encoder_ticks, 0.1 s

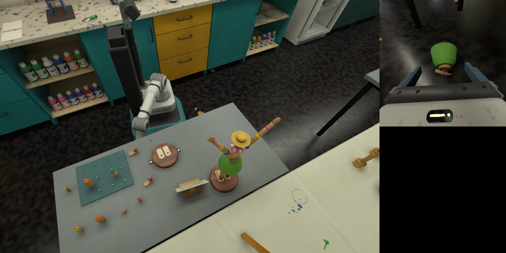R joints 117 91 86 83 58 5, 23 -481 94, 78 -33 -53, -39 -92 -1, 110. Torso joints 55. Base. Camera 6 -1187 1662, 15 55 -82, 97 -24 1
3383,3083,3022,2997,2711,2100,110,55,0,0,2048

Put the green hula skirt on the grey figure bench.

3356,3111,2984,3022,2708,2113,110,55,0,0,2048
